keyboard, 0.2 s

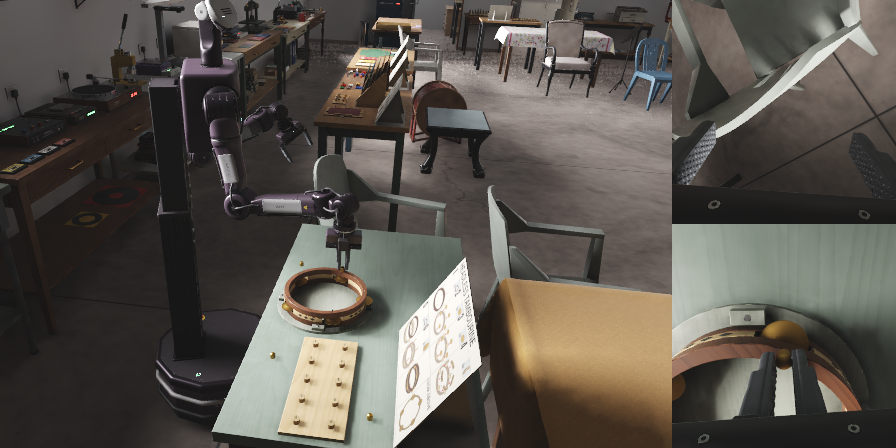R 53 894 1481, 0 100 0, 100 0 -6, 13. L -128 779 2234, 42 88 23, -68 47 -56, 110. Base. Camera 973, 2 45 89, 100 -3 0

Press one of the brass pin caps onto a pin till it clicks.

R> z15
